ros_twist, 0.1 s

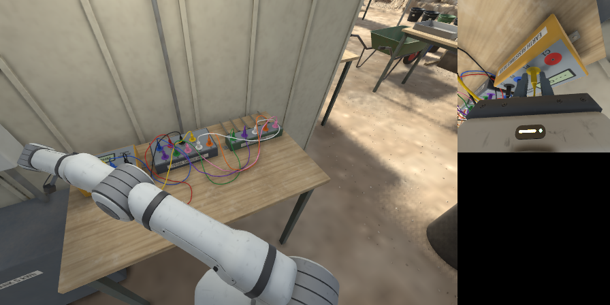R 553 609 102, 46 -18 -87, 37 93 0, 24. Base. Camera 4 143 732, 69 -7 -72, -9 -100 0

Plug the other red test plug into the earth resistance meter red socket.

twist: {linear: {x: -0.079, y: -0.017, z: 0.134}, angular: {x: 0.11, y: 0.16, z: -0.09}}
gripper: {position: 0.024}
cmd_vel: {linear: {x: 0.000, y: 0.000}, angular: {z: 0.00}}
